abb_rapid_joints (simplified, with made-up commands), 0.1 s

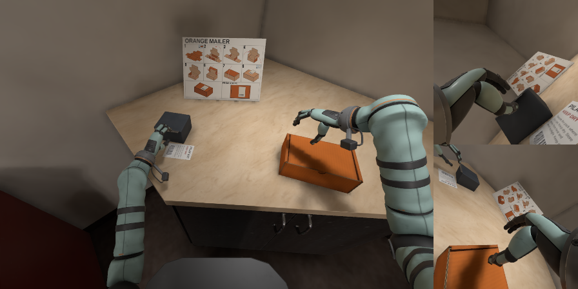R joints 25 40 8 119 88 -103 30, 480 -273 172, 22 13 -97, 84 48 25, 63, tips 12 1 105, 17 77 105, 3 77 105. L joints 8 -6 9 105 67 -30 -53, 550 182 87, 83 -23 -50, -48 13 -87, 30, tips 12 -18 104, 17 -60 105, 3 -61 105. Torso joints 315. Base. Head 0 45. Camera 103 -1 533, 67 0 -74, 0 -100 0
T_ROB_R: MoveAbsJ [25.0,39.6,8.5,119.1,88.3,-102.6,29.6], v10, fine, tool0;
T_ROB_R: g_MoveTo 62.9;
T_ROB_R: Set_thumb [12.5,1.5,104.6];
T_ROB_R: Set_index [17.3,76.8,105.3];
T_ROB_R: Set_middle [3.2,77.2,105.2];
T_ROB_L: MoveAbsJ [8.3,-5.8,9.0,105.4,66.7,-30.2,-52.5], v10, fine, tool0;
T_ROB_L: g_MoveTo 30.2;
T_ROB_L: Set_thumb [12.3,-17.7,104.1];
T_ROB_L: Set_index [17.5,-60.4,105.1];
T_ROB_L: Set_middle [3.4,-60.5,105.1];
Set_torso [315.0];
Set_base [0.0,0.0,0.0];
Set_head [0.1,44.7];

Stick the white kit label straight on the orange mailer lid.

T_ROB_R: MoveAbsJ [27.0,38.4,4.9,118.6,86.2,-102.7,34.8], v150, fine, tool0;
T_ROB_R: g_MoveTo 58.8;
T_ROB_R: Set_thumb [12.5,4.5,104.6];
T_ROB_R: Set_index [17.3,73.8,105.3];
T_ROB_R: Set_middle [3.2,74.2,105.2];
T_ROB_L: MoveAbsJ [8.8,-5.8,8.5,104.3,66.8,-29.3,-53.4], v50, fine, tool0;
T_ROB_L: Set_thumb [12.5,-17.6,104.1];
T_ROB_L: Set_index [18.2,-60.3,104.9];
T_ROB_L: Set_middle [3.4,-60.4,105.1];
Set_base [-0.1,-0.1,0.0];
